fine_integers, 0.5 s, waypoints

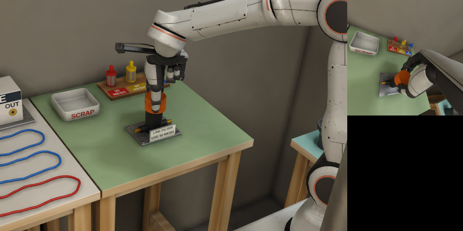R 595 121 110, -2 -2 -100, 86 -51 -1, 48, tips 22 31 177, 34 100 178, 9 100 178, -15 61 79, -31 60 72. Camera -466 824 873, 68 -49 -54, -54 -84 8
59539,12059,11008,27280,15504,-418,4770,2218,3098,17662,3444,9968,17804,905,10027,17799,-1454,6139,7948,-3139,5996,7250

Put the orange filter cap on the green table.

59529,12085,11068,23990,20322,-51,3304,2502,6917,16562,3147,8063,17309,805,8127,17118,-1486,6187,7911,-3031,5891,7312
